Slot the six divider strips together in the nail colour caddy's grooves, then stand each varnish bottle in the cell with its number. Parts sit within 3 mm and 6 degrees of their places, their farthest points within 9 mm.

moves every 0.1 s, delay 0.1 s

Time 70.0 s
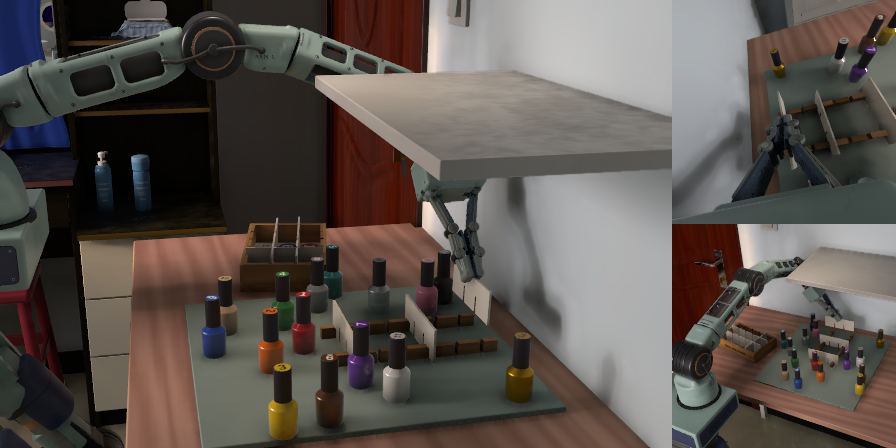C517 R548603534519574435404500473002e452525562

R492474538500487501500e482465509
R489479542500486501500
R487484542500486501500
R484490541500485500500
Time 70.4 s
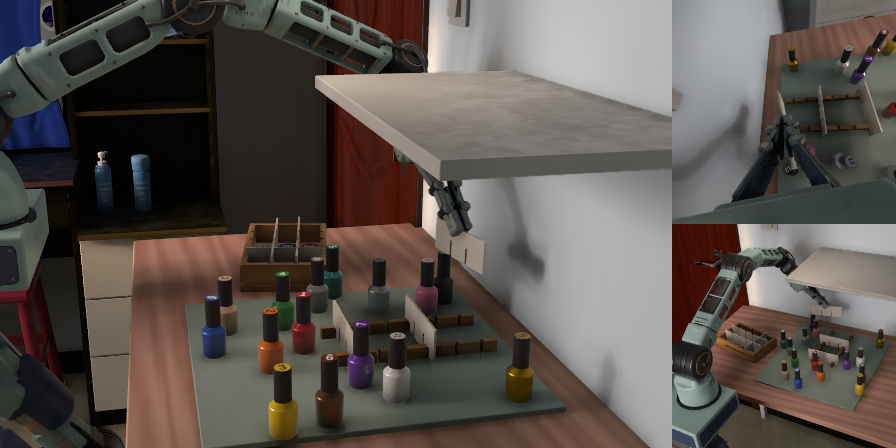C517 R544592551531574440411500454002e444511567

R481493542500485500500
R477498541501485501500
R475502540501485501500e479477505
R472505540500485500500e479479505
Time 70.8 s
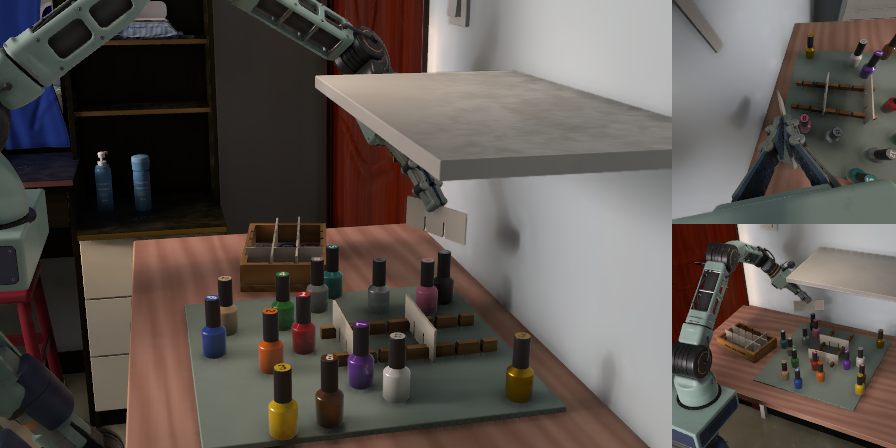C517 R535590569544574449424499435002e433499570

R471506539500485500500e479482506
R470507538500486501500e480484507
R469507536500486501500e481486506
R467508536500485500500e480486505
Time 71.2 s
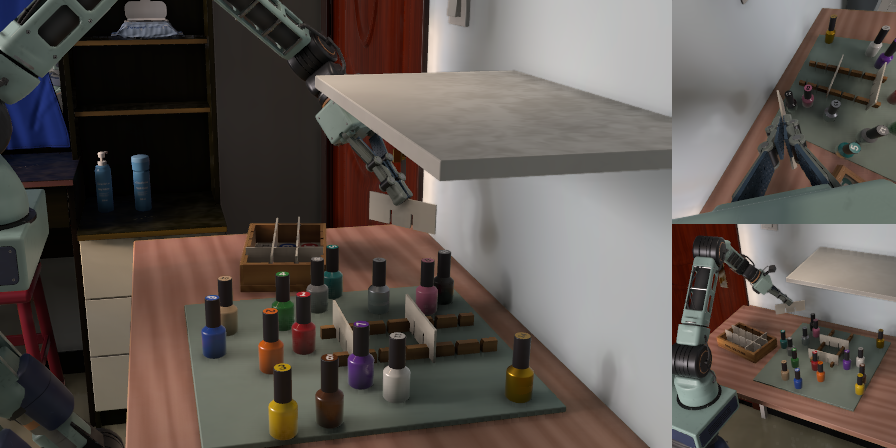C517 R521594588555574461443499418002e424491574

R466508534500485500500e481487505
R466507534500485501500e481488504
R465506533500485501500e481489504
R463505530500485500500e481488502
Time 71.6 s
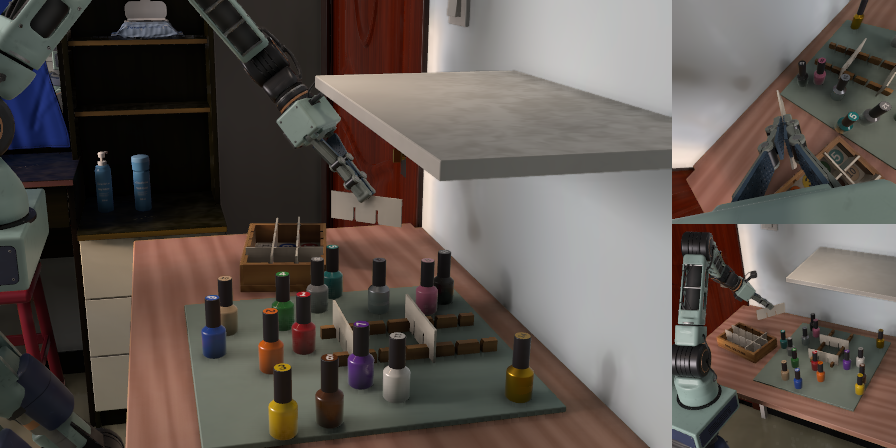C517 R508597601562574473461499408002e416486576

R462505527500485500500
R460505525500485501500
R459504524500485501500
R460505521500485501500
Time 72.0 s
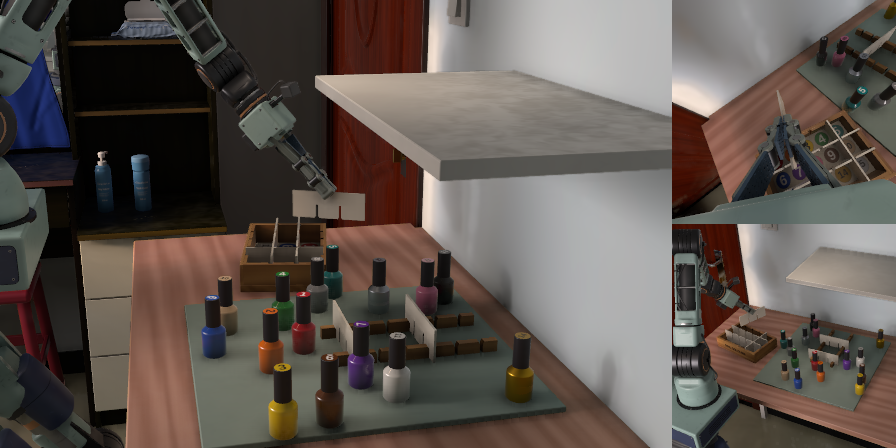C517 R489599615567574490487499401002e407481576

R462507518500486501500
R473508512500491500500
R484508507500495500500
R494506503
